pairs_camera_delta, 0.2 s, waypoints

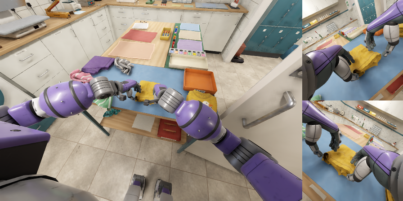R 23 -14 565, -16 42 90, 0 -91 42, 40, tips 15 19 124, 21 74 125, 4 74 125, -12 75 122. L -84 -33 579, 24 49 84, -42 83 -37, 40, tips 15 -20 124, 21 -74 125, 4 -74 125, -12 -75 122. Base. Camera 502, 0 -60 -80

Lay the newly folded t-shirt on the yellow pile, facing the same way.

R: position x=+1 y=+4 z=+13 rotation rx=-1.0 ry=+0.7 rz=+0.1 grip=+1 thumb thumb_x=+0 thumb_y=+0 thumb_z=+0 index index_x=+0 index_y=+0 index_z=+0 middle middle_x=+0 middle_y=+0 middle_z=+0 ring ring_x=+0 ring_y=+0 ring_z=+0 | L: position x=-1 y=+2 z=+13 rotation rx=-0.5 ry=+0.3 rz=+0.4 grip=+1 thumb thumb_x=+0 thumb_y=+0 thumb_z=+0 index index_x=+0 index_y=+0 index_z=+0 middle middle_x=+0 middle_y=+0 middle_z=+0 ring ring_x=+0 ring_y=+0 ring_z=+0 | base forward=+0 left=+0 turn_left=+0.0
